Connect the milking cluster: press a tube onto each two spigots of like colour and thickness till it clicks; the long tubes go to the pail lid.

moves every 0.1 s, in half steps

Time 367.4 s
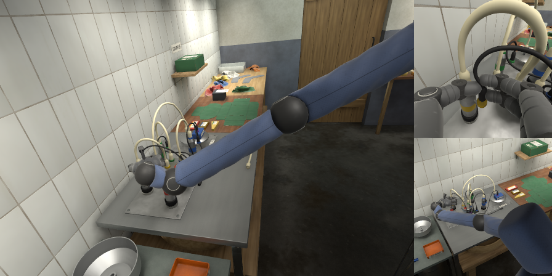C528 R418632455471538588595501532000t500486658i515503658m485515661e557576417

R504510500
R504512500
R506510499
R506514499
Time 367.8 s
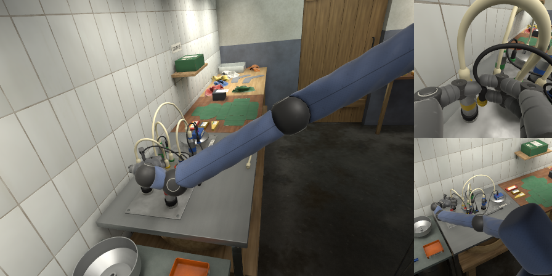C528 R418634455471539587595501531000t500486658i515502658m485515661e557576415

R506518499
R507520501
R507522501
R507520501
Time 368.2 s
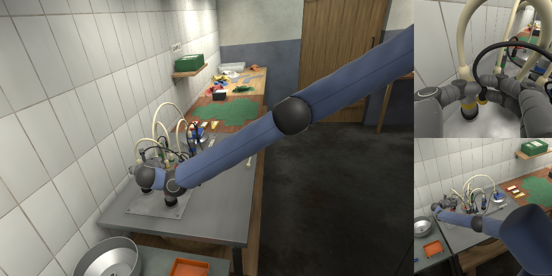C528 R417635455471539587595501531000t500486658i515502658m485515661e557576413

R507524501
R507526501
R507530501
R502500499500500500500
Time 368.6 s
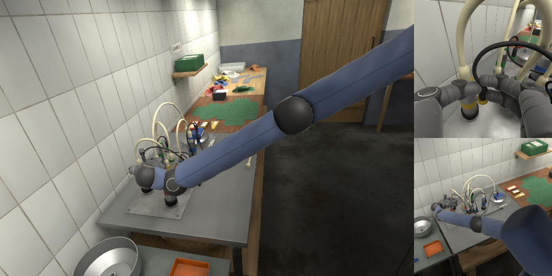C528 R417635455471539587595501531000t500486657i515502658m485515661e556575411

hold
hold
hold
hold
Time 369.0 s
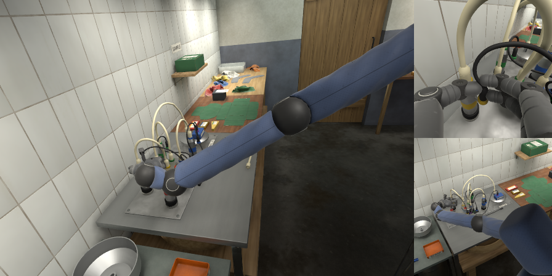C528 R417635455471540587595501531000t500487657i515503658m485516661e557576413

hold
R502496499
R503490498
hold
